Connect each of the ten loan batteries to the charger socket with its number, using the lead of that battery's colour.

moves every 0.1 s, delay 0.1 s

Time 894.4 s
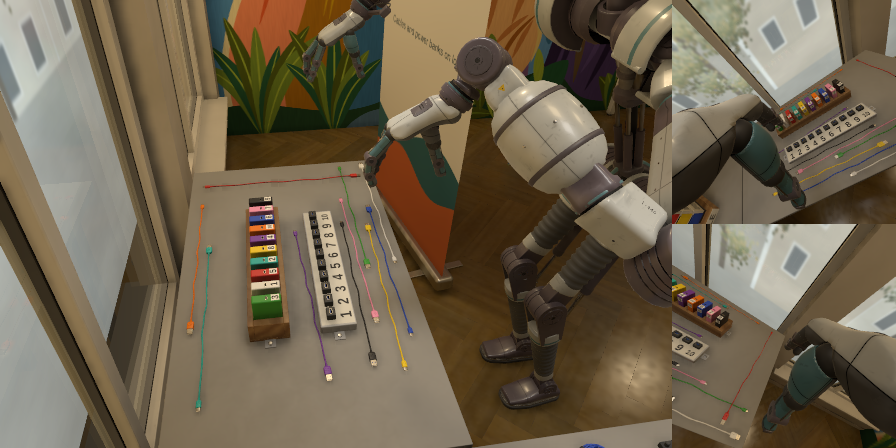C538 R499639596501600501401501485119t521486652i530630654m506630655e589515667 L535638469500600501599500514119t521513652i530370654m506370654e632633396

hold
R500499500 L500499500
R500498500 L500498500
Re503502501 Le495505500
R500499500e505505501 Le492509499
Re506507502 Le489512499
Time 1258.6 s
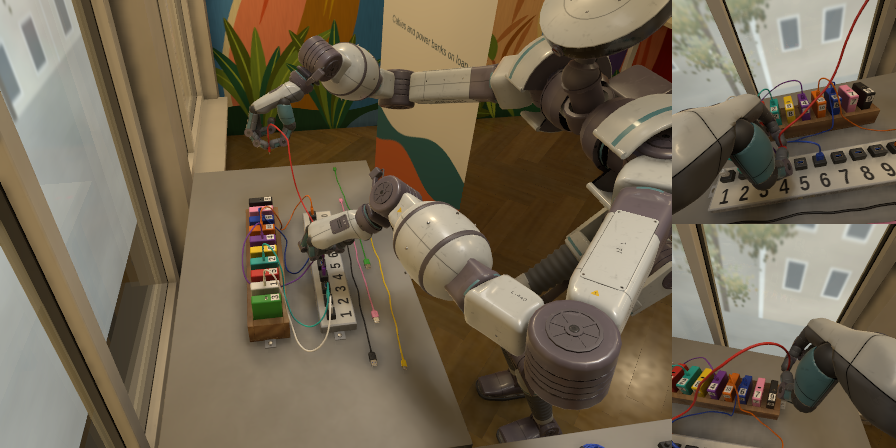C538 R458660530494593463400494501000t522547634i527567637m509556579e548665633 L492697474483593533595506531000t524455633i528433636m509444578e581645361

hold
hold
hold
hold
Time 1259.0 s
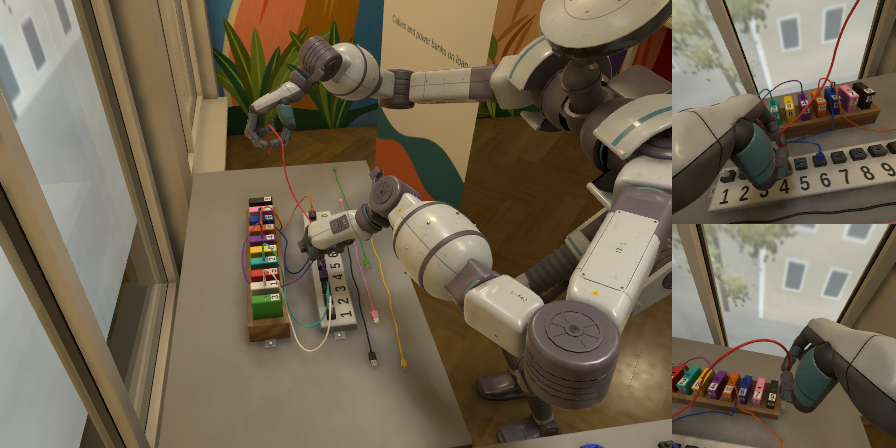C538 R458660530494593463400494501000t522547634i527567637m509556579e548665633 L492697474483593533595506531000t524455633i528433636m509444578e581645361

hold
L500500501
L500501505
L500502510
L501504514
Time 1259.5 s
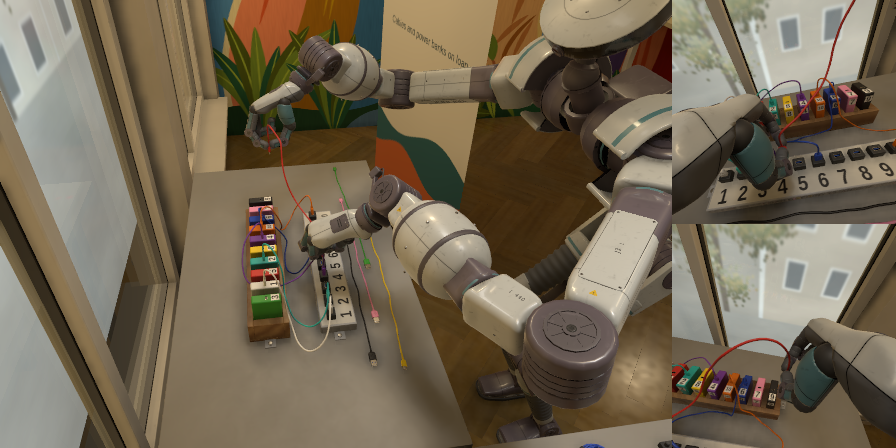C538 R458660530494593463400494501000t522547634i527567637m509556579e548665633 L492698476483593533595506531000t524455633i528433636m509444578e580645363

L501506515
L501509511
L501510506
L501510503
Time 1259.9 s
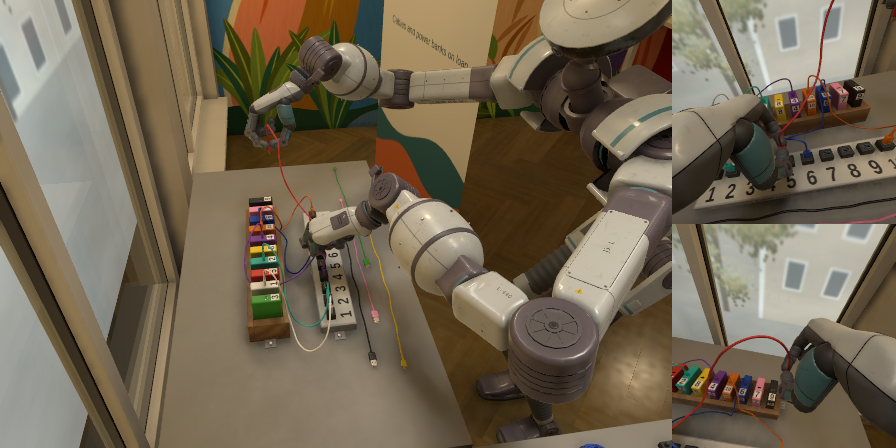C538 R458660530494593463400494501000t522547634i527567637m509556579e548665633 L492701480483593533595506531000t524455633i528433636m509444578e577648366

L500510501
hold
hold
hold
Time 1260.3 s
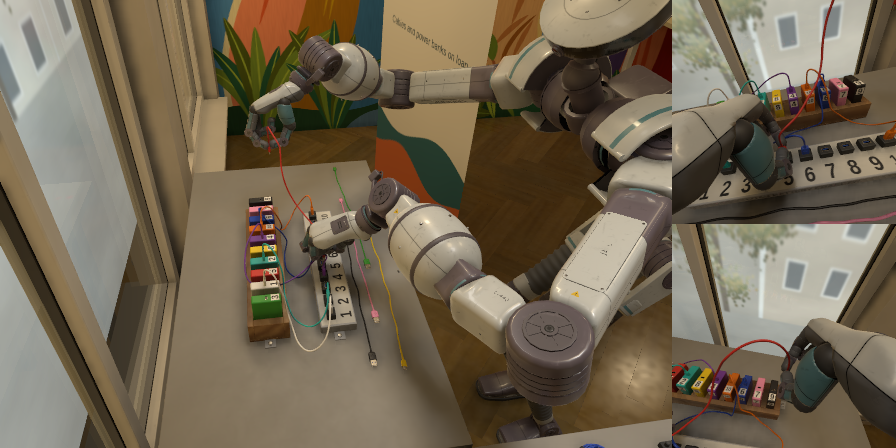C538 R458660530494593463400494501000t522547634i527567637m509556579e548665633 L492703481483593533595506531000t524455633i528433636m509444578e577650366

hold
hold
L500501500
hold
L500501500
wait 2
L500501500
hold
L500501500
L500501500
L500502500
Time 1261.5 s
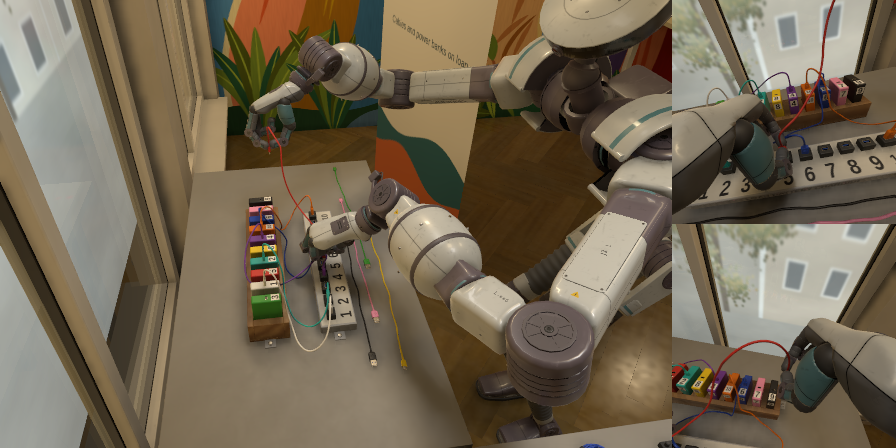C538 R458660530494593463400494501000t522547634i527567637m509556579e548665633 L492704481483593533595506531000t524455633i528433636m509444578e577650366

hold
L500502499
hold
hold
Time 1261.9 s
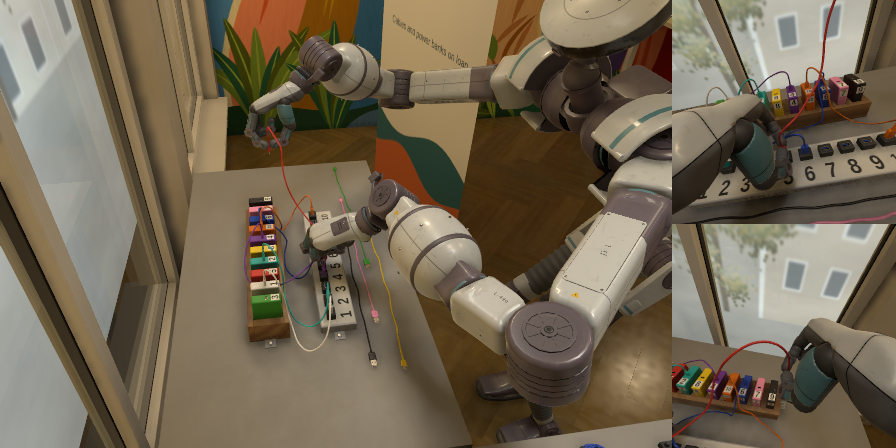C538 R458660530494593463400494501000t522547634i527567637m509556579e548665633 L492704481483593533595506531000t524455633i528433636m509444578e577650366

hold
L497500500
L495500500
L496500500
L498500500
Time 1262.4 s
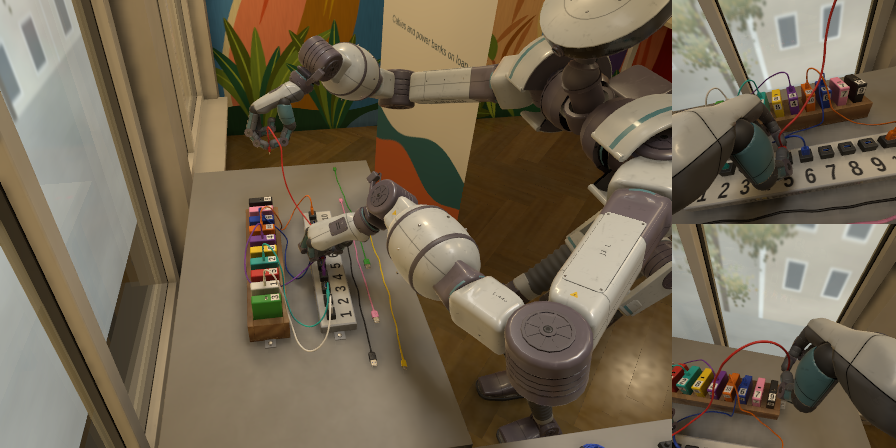C538 R458660530494593463400494501000t522547634i527567637m509556579e548665633 L491704481483593533595506531000t524455633i528433636m509444578e577650366

hold
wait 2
L500502500
L500503499
L500503499
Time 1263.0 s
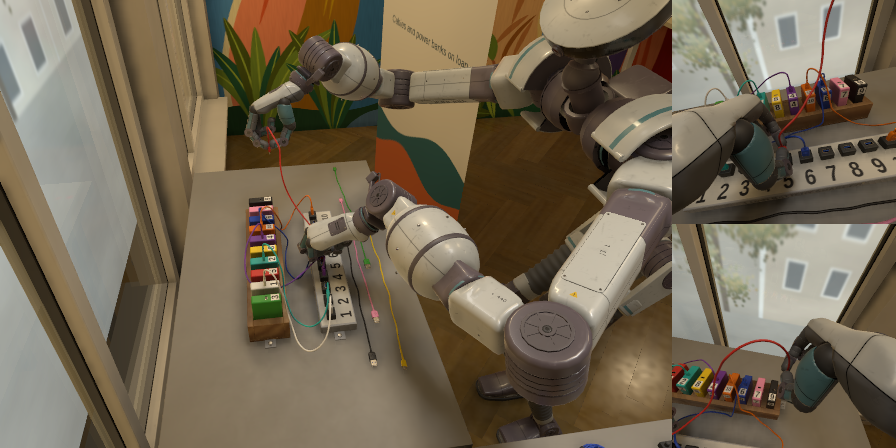C538 R458660530494593463400494501000t522547634i527567637m509556579e548665633 L491705481483593533595506531000t524455633i528433636m509444578e577651366

L499503499
L499503500
L500503500
L500503500
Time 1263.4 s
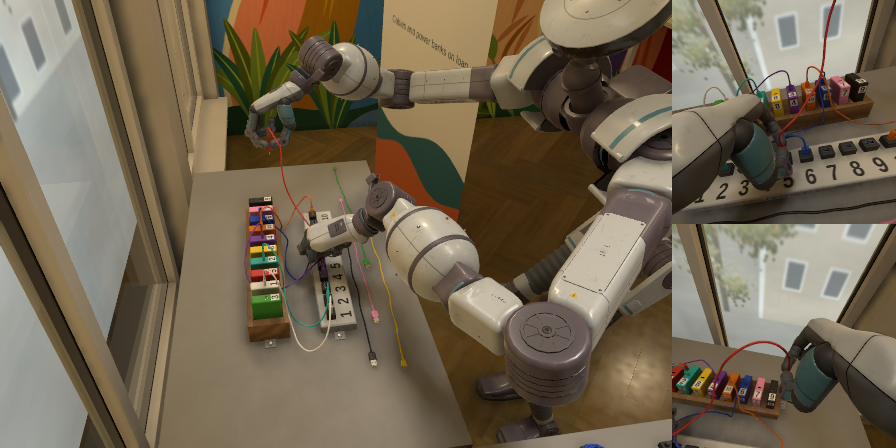C538 R458660530494593463400494501000t522547634i527567637m509556579e548665633 L491706481483593533595506531000t524455633i528433636m509444578e577651367

hold
L500502500
L500503500
hold
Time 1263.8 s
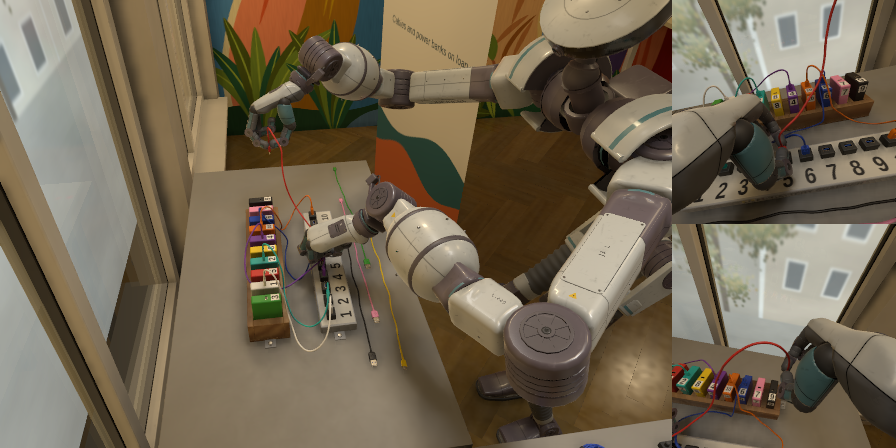C538 R458660530494593463400494501000t522547634i527567637m509556579e548665633 L491706481483593533595506531000t524455633i528433636m509444578e577652367

hold
L500505499t504475485i505524483
L500507499
L500508500t504474484
L499509500
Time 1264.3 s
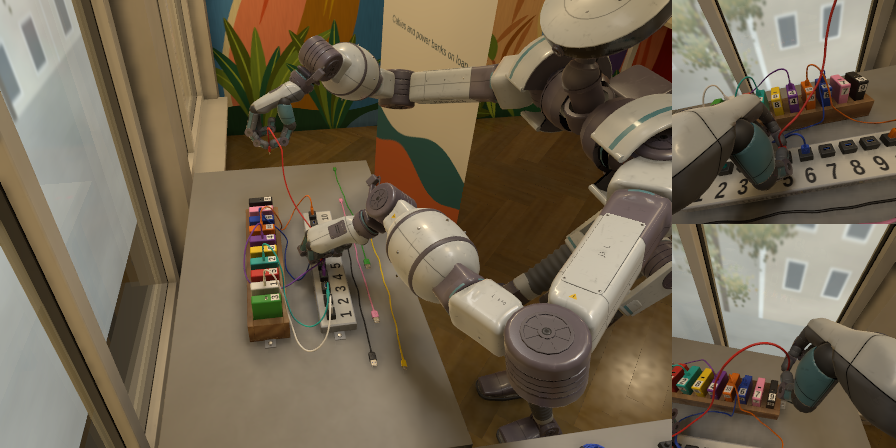C538 R458660530494593463400494501000t522547634i527567637m509556579e548665633 L491707481483593533595506531000t524455633i528433636m509444578e577652367

L499510500
L500511499
hold
L499510499
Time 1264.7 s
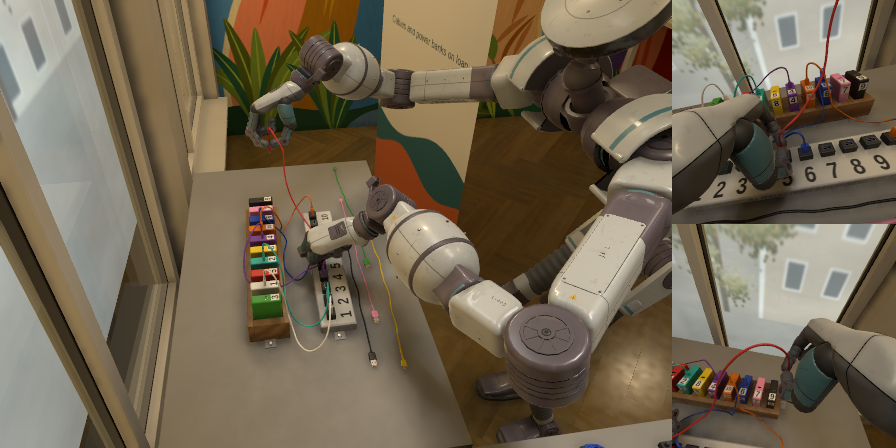C538 R458660530494593463400494501000t522547634i527567637m509556579e548665633 L491707481483593533595507531000t524455633i528433636m509444577e577653367

hold
hold
hold
L499504499t504475485
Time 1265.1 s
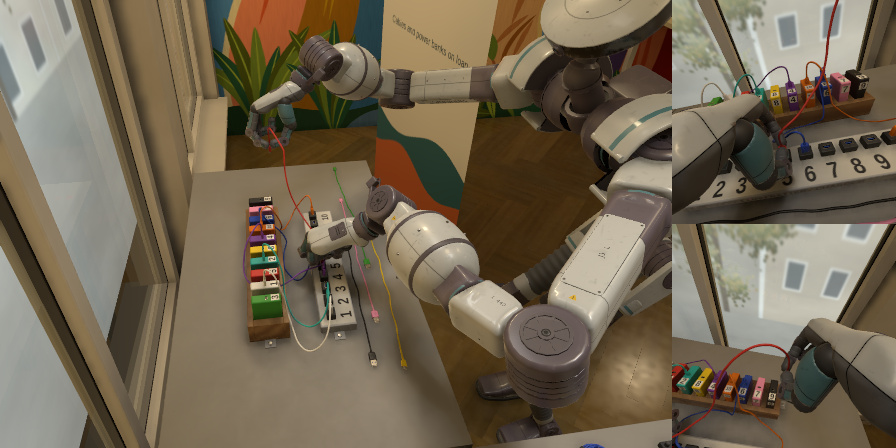C538 R458660530494593463400494501000t522547634i527567637m509556579e548665633 L491708481483593533595506531000t524455633i528433636m509444577e577653367

L499500500t502482490i503516489m500501505
L499500500t501496497i500501496m500503509
L500499499t501505500i499491499m500504511
L499497499t501507501i498489500m500502511
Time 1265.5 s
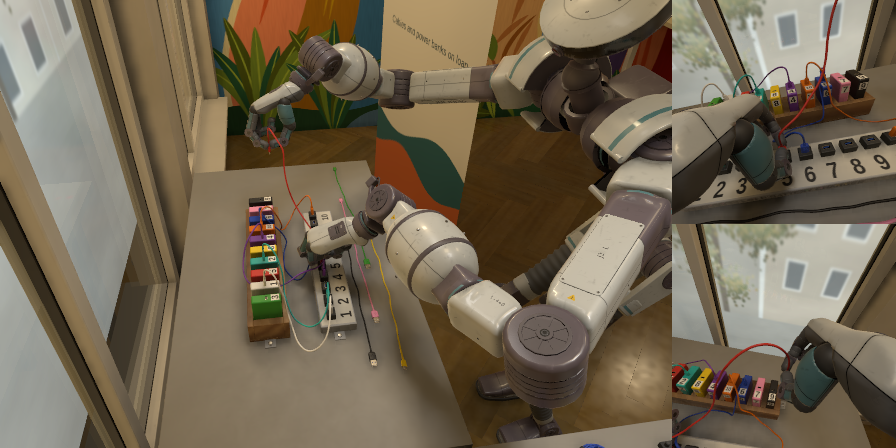C538 R458660530494593463400494501000t522547634i527567637m509556579e548665633 L491707481483593533595506531000t524455632i528432635m509447583e577653367

L498493499502500500500t500508501i498490501m499498511
L498492499502500499500t500504501i499496501m499496509e500492498
L499491499502500499500t500501500m499496507
Lt500499500i500501500
